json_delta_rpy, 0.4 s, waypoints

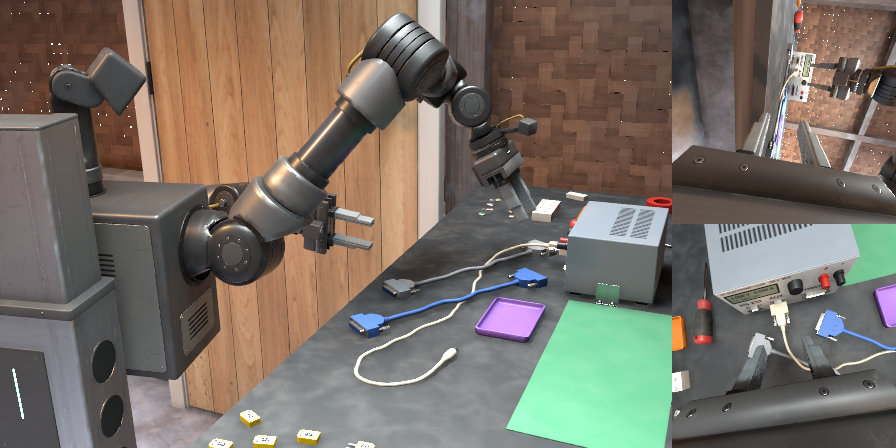R 361 -677 99, -10 -49 -86, -98 21 0, 50. L 353 -388 43, -14 -98 -14, -13 -12 99, 39. Camera -966 -695 523, 91 25 -32, 25 -97 -4

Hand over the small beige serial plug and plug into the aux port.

{"right": {"position": {"x": 1.4, "y": 7.0, "z": 6.5}, "rotation": {"roll": 0.2, "pitch": 0.1, "yaw": -0.1}}, "left": {"position": {"x": 0.3, "y": -0.3, "z": -0.3}, "rotation": {"roll": 0.0, "pitch": 0.0, "yaw": 0.1}}}
